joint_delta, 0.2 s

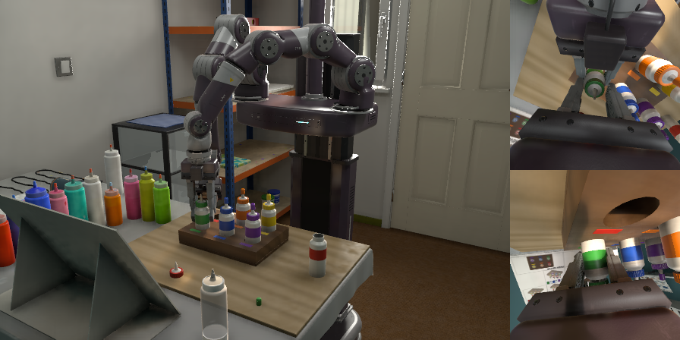R joints -1 38 85 61 -30 -60 -2, 450 -86 83, 71 45 -55, -53 85 1, 41. L joints -34 53 30 60 0 38 62, 455 -82 129, -1 0 -100, -46 89 1, 43. Torso joints 804. Base. Camera 1358 728 597, -78 -54 -30, -57 82 -1

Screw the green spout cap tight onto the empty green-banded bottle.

R500500500500500501500488 L499499500502499499717479 B500500500
